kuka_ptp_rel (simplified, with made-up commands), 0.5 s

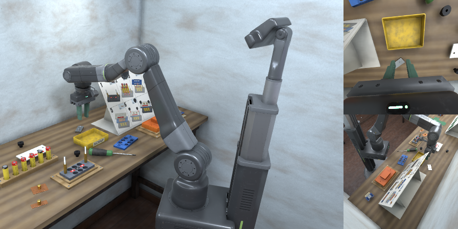R joints 16 41 62 0 75 8, 613 -230 921, 3 -1 -100, 41 91 0, 30. Torso joints 342. Base. Camera 15 1059 1587, 12 -90 -41, -98 -17 8

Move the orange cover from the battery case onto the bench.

PTP_REL {A1 1.30, A2 -16.72, A3 24.46, A4 -0.81, A5 -13.99, A6 -0.86}
GRIP(88.3)
